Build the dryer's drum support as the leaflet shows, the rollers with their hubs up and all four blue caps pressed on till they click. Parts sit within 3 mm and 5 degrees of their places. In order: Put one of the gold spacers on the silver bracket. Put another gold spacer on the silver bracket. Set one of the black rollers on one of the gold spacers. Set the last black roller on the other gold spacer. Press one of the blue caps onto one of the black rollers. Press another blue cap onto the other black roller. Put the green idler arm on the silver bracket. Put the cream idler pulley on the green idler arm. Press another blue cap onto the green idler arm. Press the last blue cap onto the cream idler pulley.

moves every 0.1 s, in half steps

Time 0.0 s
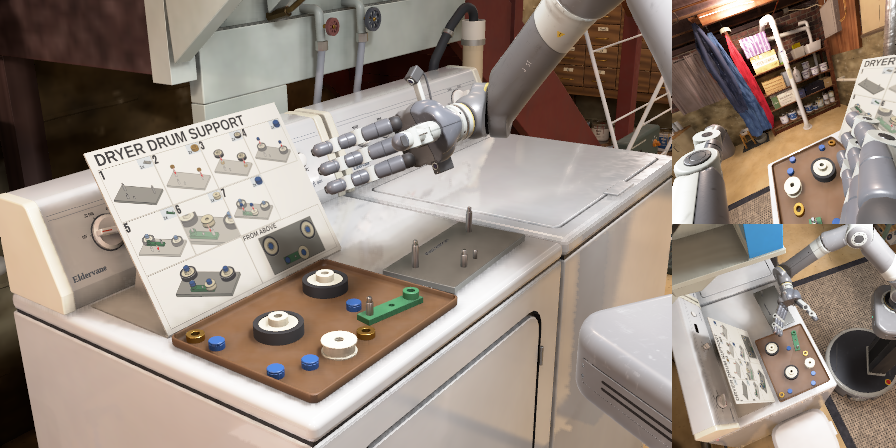C520 R510581538423507436443540572153t500408676i530590678m500590678r470590678e596513514

R500502500
Ri500503499r500503499
Ri500513494r500513494
Ri500520490r500520490
Ri500528483r500528483
Ri500522485r500522485
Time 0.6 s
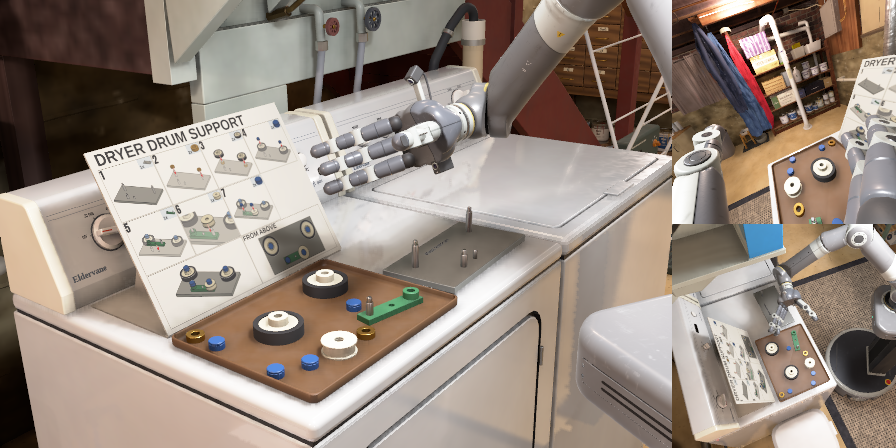C520 R510581538423507436443540572153t500408676i530610668m500590678r470610668e596513514

Ri500512491r500512491
Ri500506495r500506495
Ri500503497r500503497
Rt500501500m500499500
R497506497500498494500t500509500m500491500
R490512493500496485500t500512500m500488500
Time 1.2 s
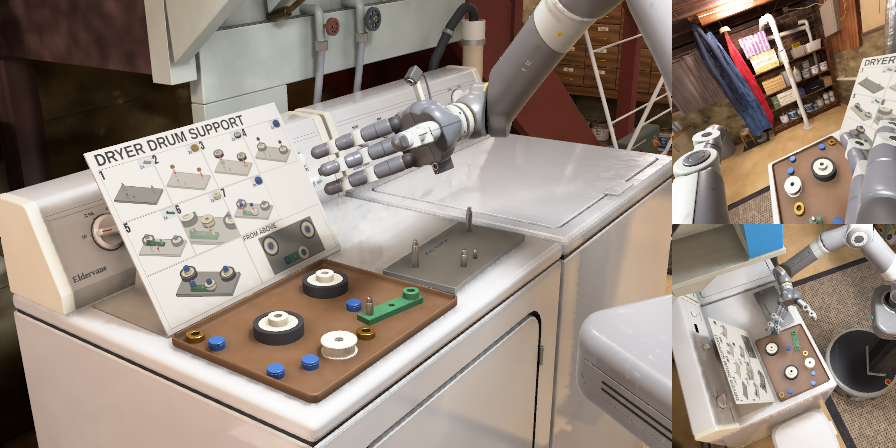C520 R510582537424508436444541572153t500410676i530621660m500587679r470621660e596513514

R482516490501494477500t500511499m500489499
R479522487502492470500t500509499m500490499
R478524484503492467500t500508500m500489500
R476524485503492467500t500507500m500488500
R476526485504494465500t500507500m500488500
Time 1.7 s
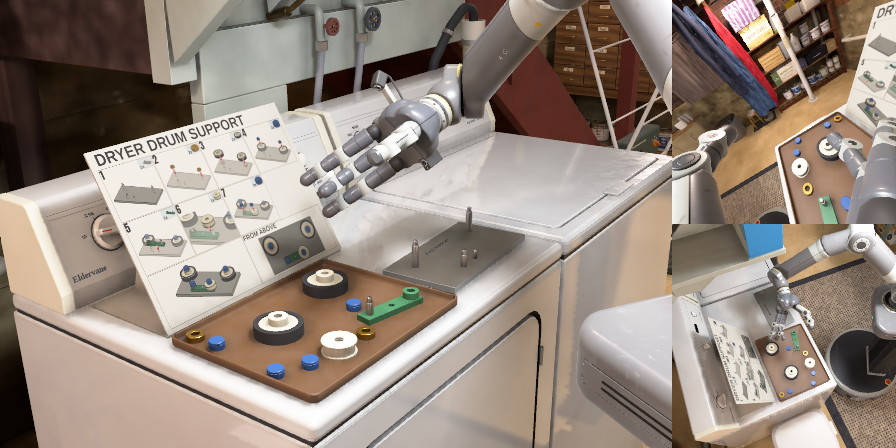C520 R505587534434529431452555569120t500425676i530621660m500568678r470621660e587512510

R476526485504494465500t500507500m500488500
R476524485506494466500t500507500m500488500
R475526487508496464500t500508499m500488500
R475526487510498465500t500509500m500488498
R475526487510500465500t500509500
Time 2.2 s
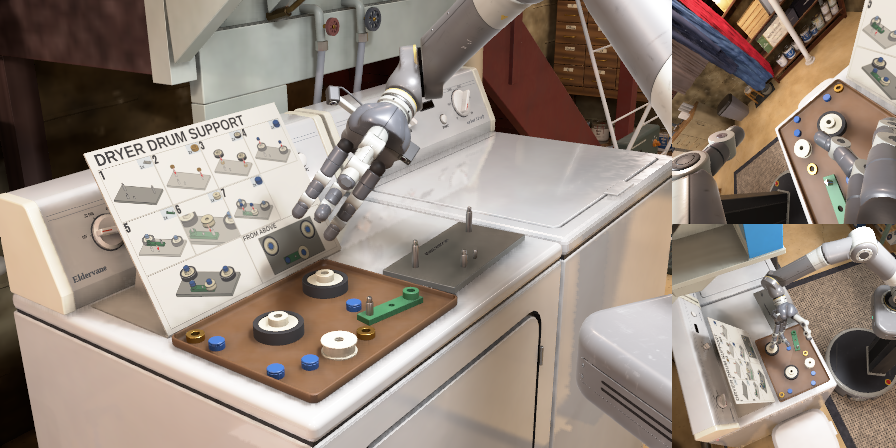C520 R498595530451552431469564570091t500435676i530621660m500550678r470621660e576511504

R474524489512502466500t500510500m500495498
R474526489516502468500t500510500m500497497
R474526489518502468500t500510500
R474526489517504470500t500509498
R472524490521508472500t500503500i500503497m500494499r500503497
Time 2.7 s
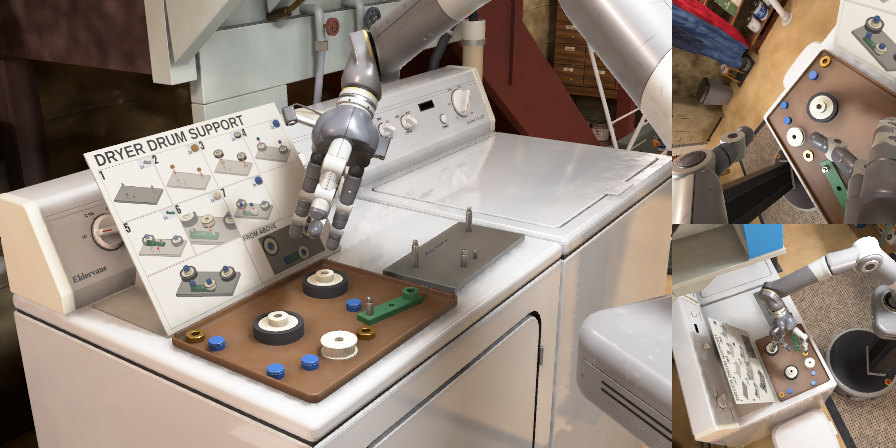C520 R492602528469574440491561579072t500449676i530621660m500543674r470621660e566511496

R470524489522508473500t500511499i500500499m500482496r500500499
R469522491523508475500t500504499i500504497m500498500r500504497
R468524493527510477500t500510498i500502498m500493498r500502498
R466522492530512480500t500500496i500508493m500511502r500508493
R463522491530514485500i500505496r500505496
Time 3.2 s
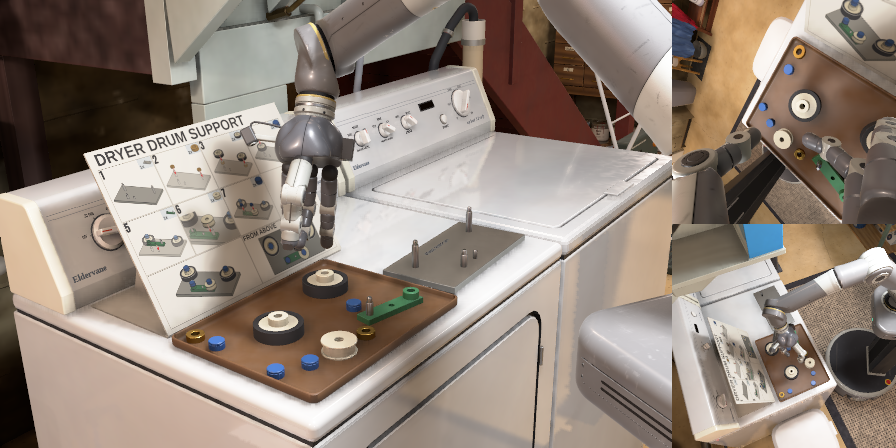C520 R483608526483591462512540591054t500458674i530620661m500535672r470620661e556510485

R460522492531516487500
R457522493532516492500
R456518492532516496500e474492437
R455518489532516501500t500499500
R451516488533516505500
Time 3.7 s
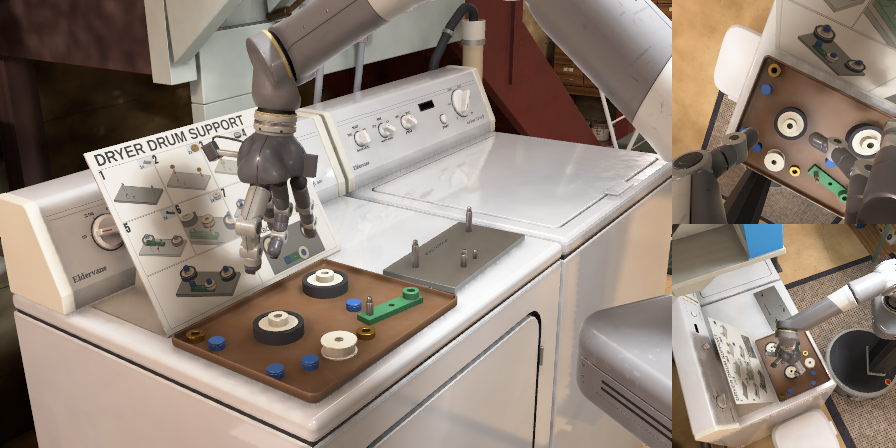C520 R471613524486599491528512595065t500455671i530625657m500543674r470625657e549508470

R446514488532516511500
R445514486530514517500
R444512483528514521500
R441510480524512525500
R440508477520510530500
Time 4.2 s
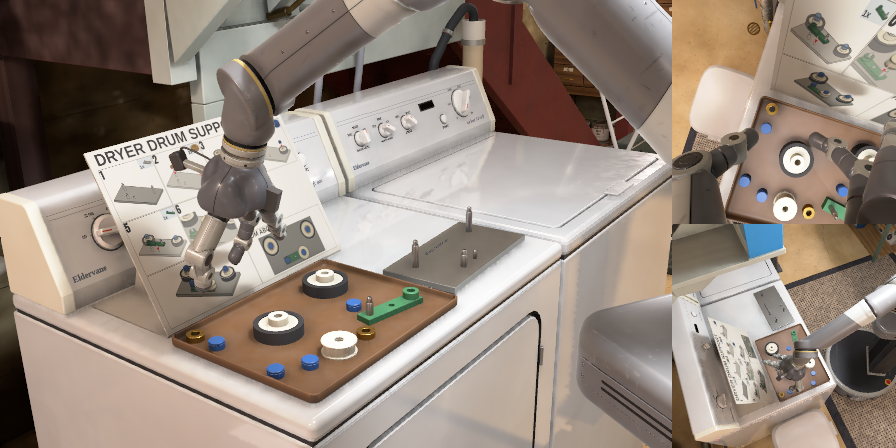C520 R455616521472594519541494591066t500454671i530625657m500543674r470625657e546508455

R445518477517510531500
R449534476514508530500
R462548482508504523500
R482554492505502513500
R498542499
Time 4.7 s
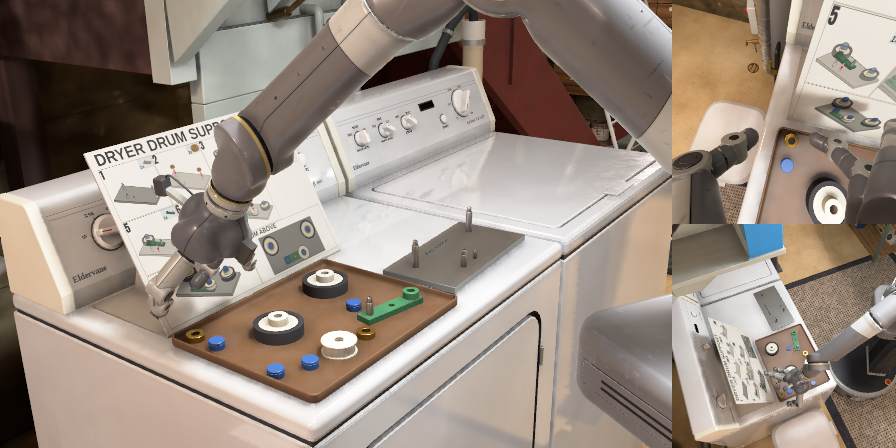C520 R443625516454583531548494588066t500454671i530625657m500543674r470625657e542511451

R503520499
hold
hold
hold
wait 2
R500504500
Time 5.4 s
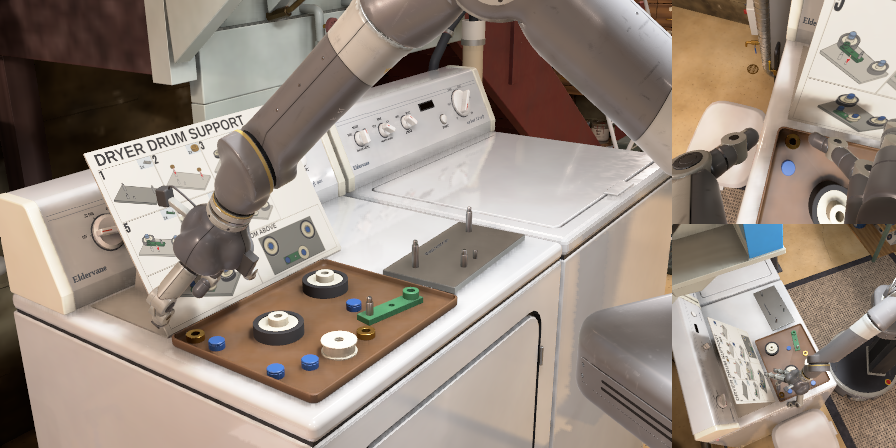C520 R443627516453583531548494588066t500454671i530625657m500543674r470625657e541511451

hold
hold
R502502501
hold
R499506497499500502500
R494522484
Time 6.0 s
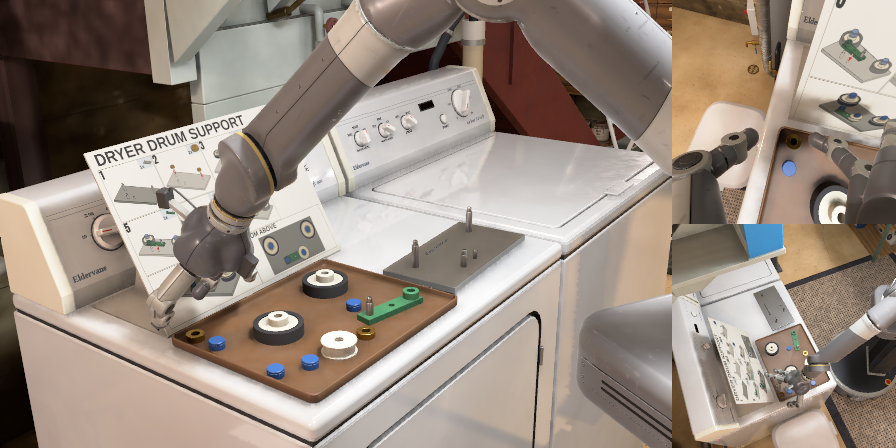C520 R443628516453583531548495588066t500454671i530625657m500543674r470625657e541511452

R491538475497498501500
R489546474
R495544487499500502500
R498536490
R503524499
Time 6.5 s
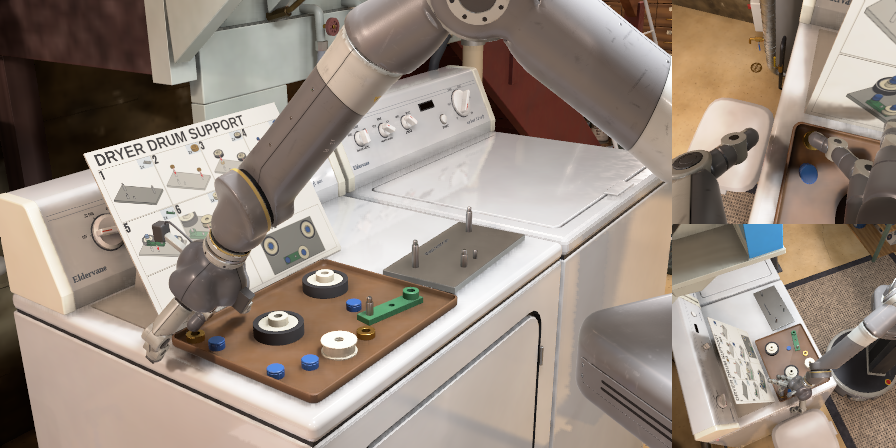C520 R441639511452583529547496588066t500454671i530625657m500543674r470625657e537516453

R507516505
R511508509
R519506512498500499500
R522506516
R523506518
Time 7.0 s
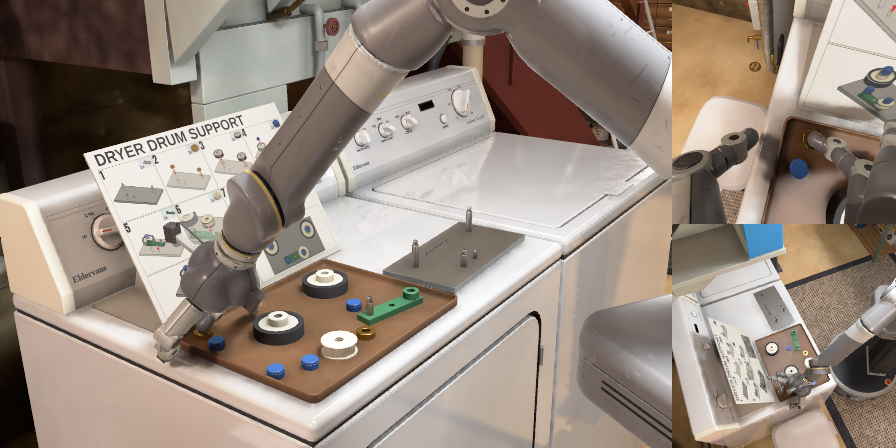C520 R445639514452583529547496588064t500454671i530625657m500542673r470625657e539515456

R523506518m500503501
R520502515
R515498511
R508488506m500503500
R503480503m500501500
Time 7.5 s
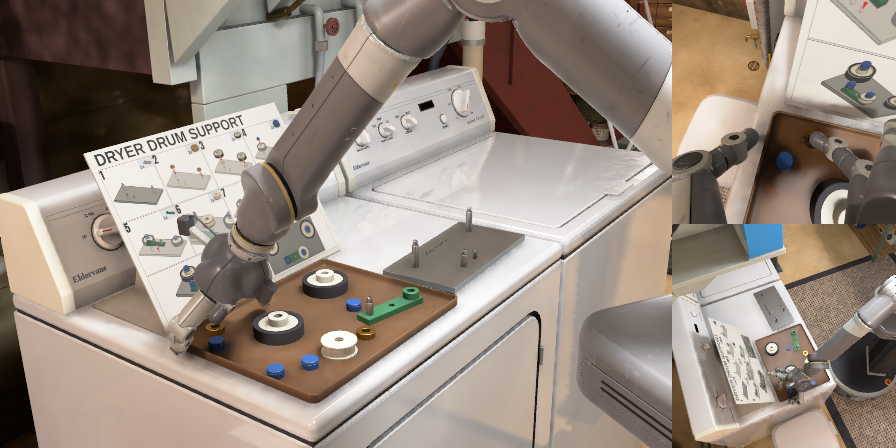C520 R448638517452583529547496588067t500455671i530625657m500544674r470625657e542513460

R500486500m500499500
hold
hold
hold
R505498509500502500500t500503496m500495493
